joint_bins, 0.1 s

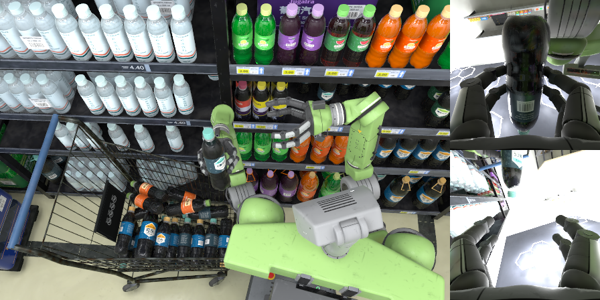R joints -31 41 80 45 116 -113 -53, 295 217 1533, -35 93 -10, -92 -32 25, 102, tips 19 -59 147, 18 59 147, -18 59 147, -18 -59 147. L joints 31 8 51 74 -98 -152 -20, 223 370 1332, -92 -21 34, 27 -95 13, 56, tips 19 36 146, 18 -36 146, -18 -36 146, -18 36 146. Torso joints 697. Base. Camera -257 151 2432, 44 17 -88, 27 -96 -5

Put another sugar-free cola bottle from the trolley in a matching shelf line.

128 128 128 128 128 128 128 207 128 128 128 128 128 128 128 128 128 128 128 128 133 131 140 119 108 131 120 84 128 128 128 128 128 128 128 128 128 128 128 128 128 128 128 128
